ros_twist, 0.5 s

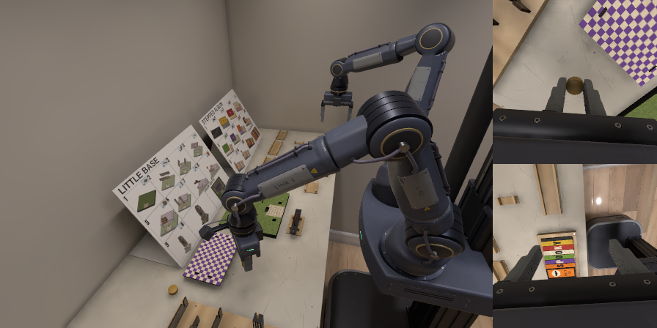R 295 -422 175, 0 0 -100, -100 3 0, 98. L 482 327 86, 0 0 -100, 57 -82 0, 24. Camera 310 746 667, 29 -80 -53, -95 -30 -7

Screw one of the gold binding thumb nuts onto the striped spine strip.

right_twist: {linear: {x: 0.000, y: -0.001, z: 0.000}, angular: {x: 0.00, y: 0.00, z: 0.00}}
right_gripper: {position: 0.099}
left_twist: {linear: {x: -0.040, y: -0.225, z: 0.008}, angular: {x: -0.01, y: -0.01, z: 0.55}}
left_gripper: {position: 0.022}
